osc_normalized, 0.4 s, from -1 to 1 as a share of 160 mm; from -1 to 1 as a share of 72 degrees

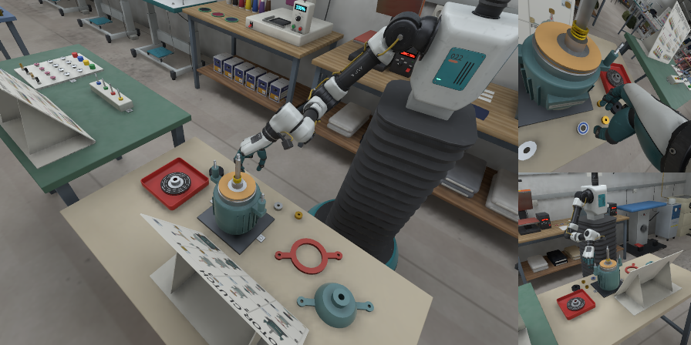R 431 -463 123, 3 1 -100, 60 -80 1, 41, tips 15 19 124, 24 75 126, 7 75 126, -10 40 66, -22 39 60. Base. Camera 1012 -171 770, -64 -28 -71, -48 87 8

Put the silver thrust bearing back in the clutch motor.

[-0.039, 0.037, -0.361, -0.005, 0.010, -0.053, 0.15, 0.000, 0.000, 0.000, 0.000, 0.000, 0.000, 0.000, 0.000, 0.000, 0.000, 0.000, 0.000, 0.000, 0.000, 0.000, 0.000, 0.000, 0.000]
